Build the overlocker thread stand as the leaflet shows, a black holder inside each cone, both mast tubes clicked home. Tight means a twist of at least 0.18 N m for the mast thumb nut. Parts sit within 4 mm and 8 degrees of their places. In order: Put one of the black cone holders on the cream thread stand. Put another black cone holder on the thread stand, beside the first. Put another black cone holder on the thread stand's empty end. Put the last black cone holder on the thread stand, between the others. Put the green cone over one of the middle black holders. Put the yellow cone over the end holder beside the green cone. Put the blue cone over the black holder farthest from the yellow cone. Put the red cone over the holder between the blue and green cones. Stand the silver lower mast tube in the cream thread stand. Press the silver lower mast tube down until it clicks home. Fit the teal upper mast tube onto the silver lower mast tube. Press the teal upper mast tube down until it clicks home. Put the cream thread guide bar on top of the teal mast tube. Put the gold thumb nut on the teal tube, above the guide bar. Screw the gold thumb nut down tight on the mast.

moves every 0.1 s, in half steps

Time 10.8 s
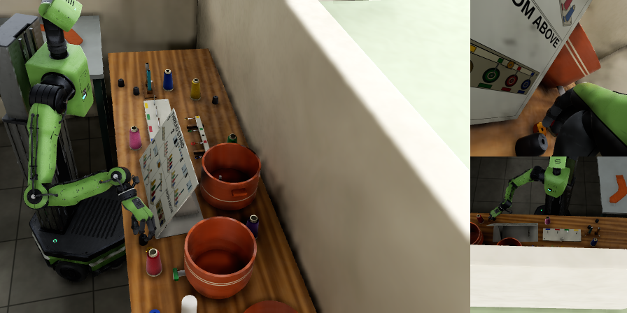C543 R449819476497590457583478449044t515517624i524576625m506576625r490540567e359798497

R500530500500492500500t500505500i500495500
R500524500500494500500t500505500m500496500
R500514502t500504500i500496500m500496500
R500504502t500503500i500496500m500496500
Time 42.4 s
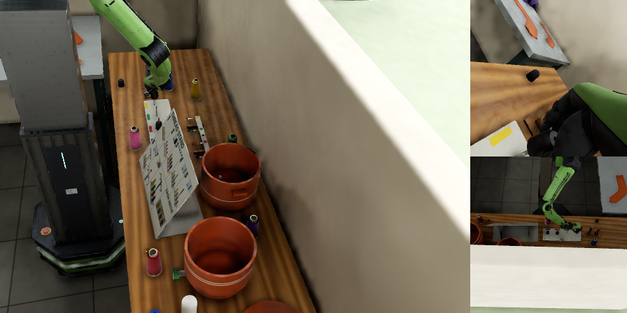C543 R433809675511594533440480577023t515526624i524563625m506563626r490543555e446709600

R498544500500516498500
R498540498500514500500
R498532498500510500500
R498522500500506500500
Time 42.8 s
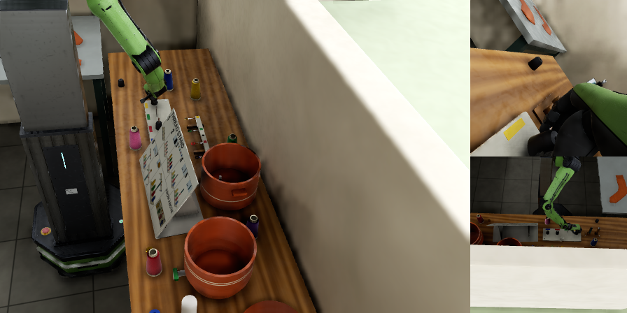C543 R433817675515594531447481583023t515526624i524563626m506564626r490543555e439717600

R498514500500504500500
hold
hold
hold
R500500498t501509498i500496499m500495498
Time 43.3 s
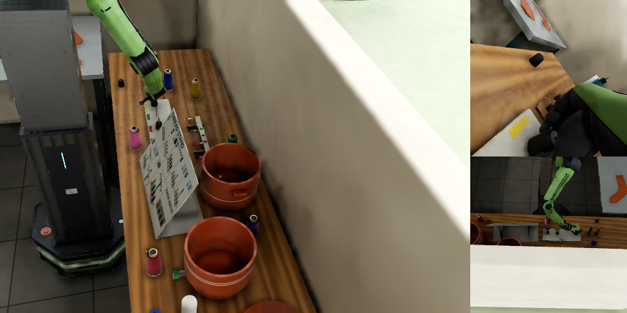C543 R433819675515594531449481584023t514526624i524563625m506564626r490543555e437718600

R500502500t499500500i500499500m500499500
Rt500499500i500502500m500501500
R500494500i499501500
R502474500498496502500t501499500i500502500m500501500
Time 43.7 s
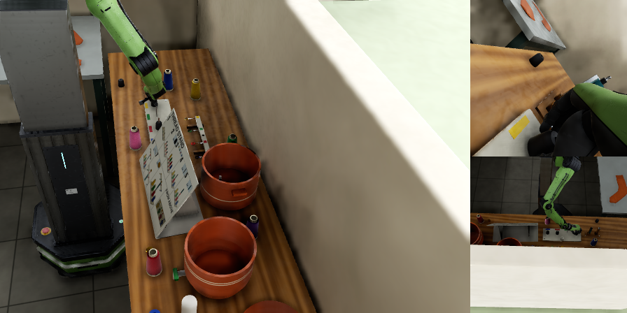C543 R433819675515594531449481584026t514524624i524565626m506566626r490543555e437718600

R500454500497490505500t500498500i500503500m500503500
R485444499500488508500t501490500i500511500m500513499r500499504
R466448502501490512500t501492500m500511499r500499505
R441470522500502510500t501496500m500506500r500499505
